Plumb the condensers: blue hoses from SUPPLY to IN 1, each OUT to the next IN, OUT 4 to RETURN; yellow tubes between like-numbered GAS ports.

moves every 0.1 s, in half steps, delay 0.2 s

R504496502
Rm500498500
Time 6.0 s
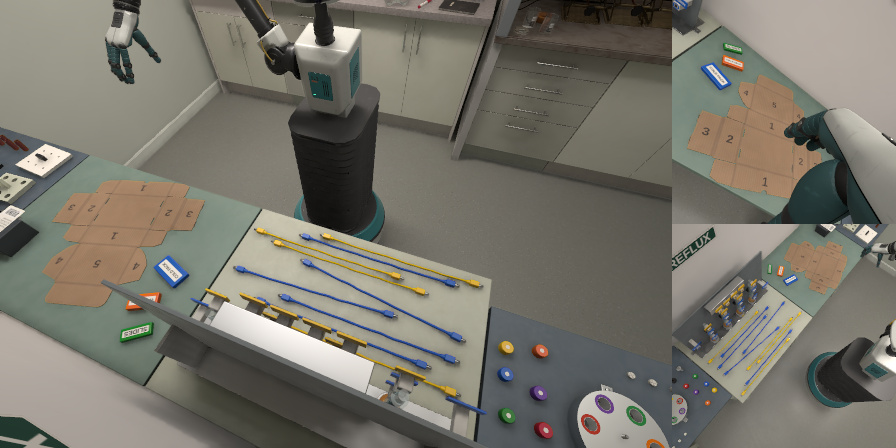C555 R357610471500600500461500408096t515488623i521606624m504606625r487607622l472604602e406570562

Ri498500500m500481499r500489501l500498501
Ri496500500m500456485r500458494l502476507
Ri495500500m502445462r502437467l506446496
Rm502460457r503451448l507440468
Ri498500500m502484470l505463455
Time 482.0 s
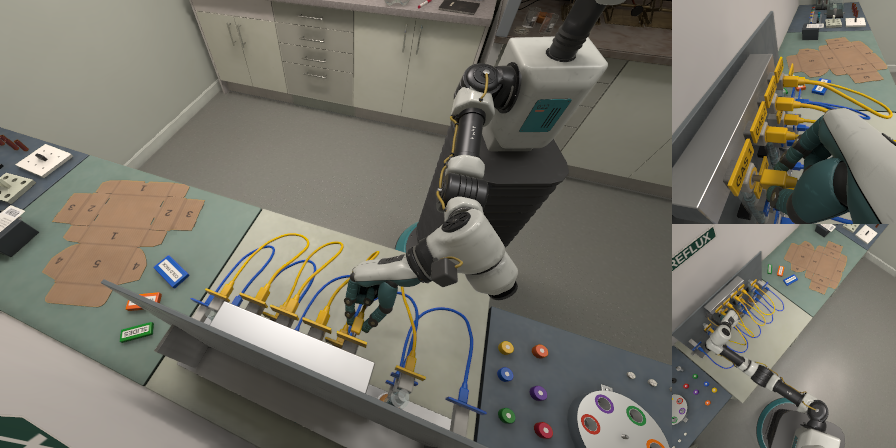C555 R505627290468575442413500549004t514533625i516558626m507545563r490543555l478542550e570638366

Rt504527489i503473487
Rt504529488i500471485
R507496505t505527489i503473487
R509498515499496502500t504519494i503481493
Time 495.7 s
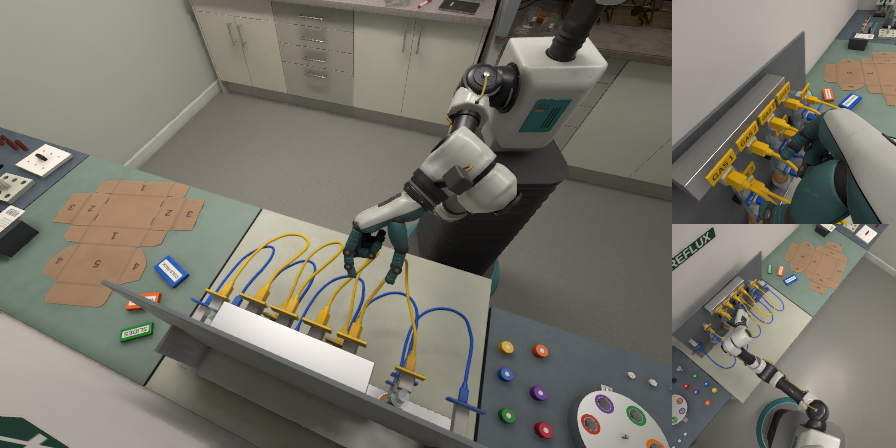C555 R511610306486574435402499520030t515516625i515578625m506544574r490540566l478539559e563643370

R520464539
R511478525
hold
R503494503
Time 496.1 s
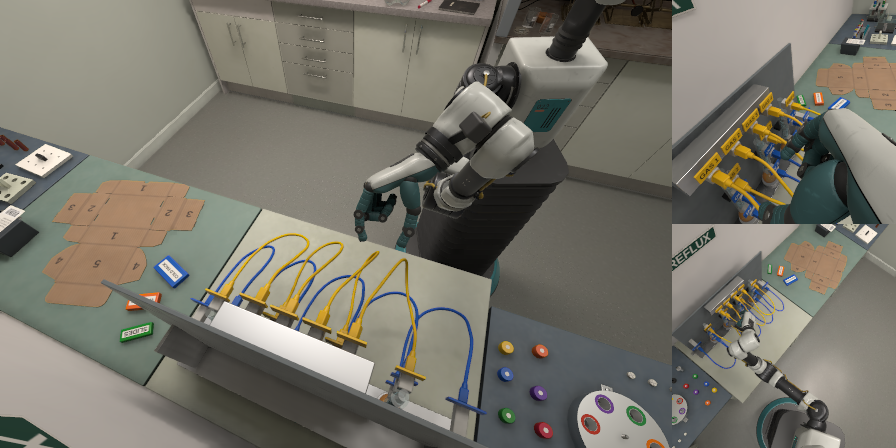C555 R515601316486574435402499520030t515516625i515578625m506544574r490540566l478539559e563640369

hold
hold
R503496503
hold
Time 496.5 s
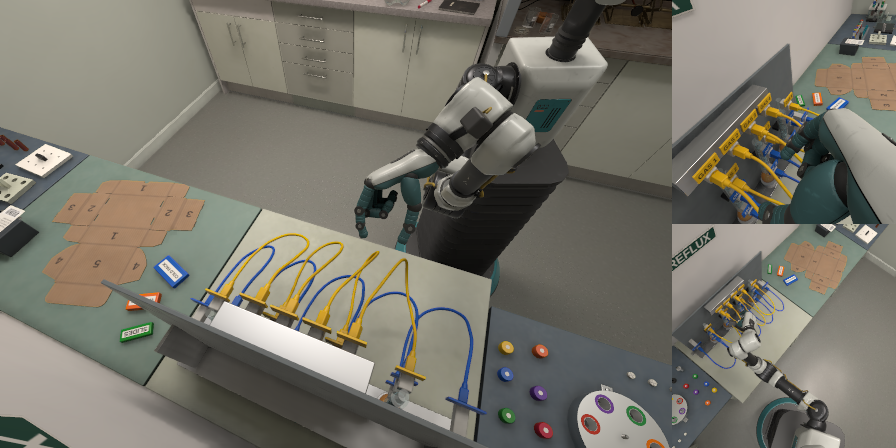C555 R515601317486575435402499520030t515516625i515578625m506544574r490540566l478539559e563639369

hold
hold
hold
hold
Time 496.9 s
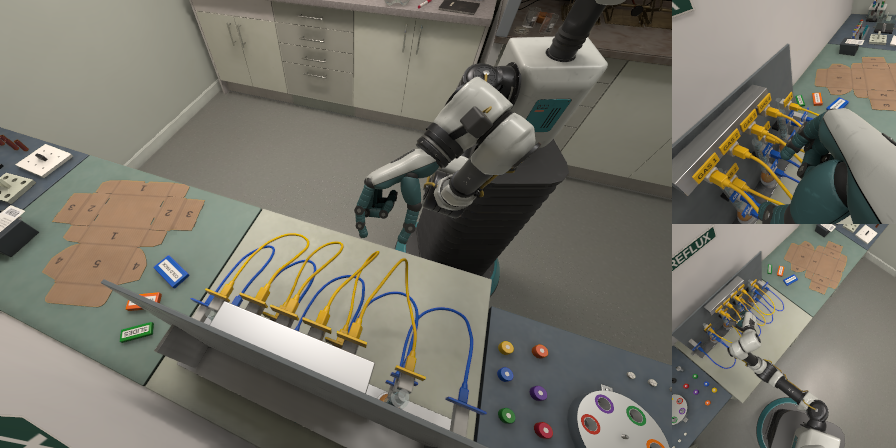C555 R515601317486575435402499520030t515516625i515578625m506544574r490540566l478539559e563639369

done
